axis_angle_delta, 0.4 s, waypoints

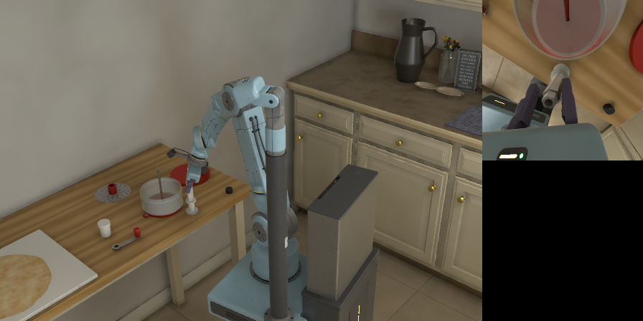R 460 -89 113, 30 20 -93, 55 -83 0, 38. Base. Camera -697 1260 1222, 49 -71 -50, -84 -54 -5

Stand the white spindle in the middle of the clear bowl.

position: -0.2 0.1 -0.3; rotation: -0.02 -0.62 -0.78 0.1
